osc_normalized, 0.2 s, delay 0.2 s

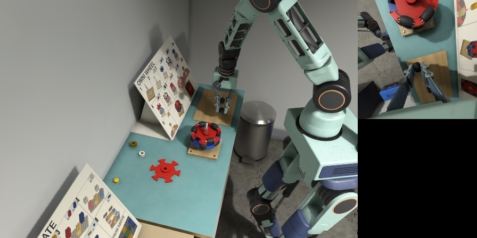R 277 -319 90, 1 -1 -100, 92 -39 1, 21. Base. Camera 603 796 996, -10 -76 -65, -99 12 0

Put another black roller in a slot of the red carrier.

[0.019, 0.271, 0.073, -0.004, 0.005, 0.014, 1.00, 0.000, 0.000, 0.000]
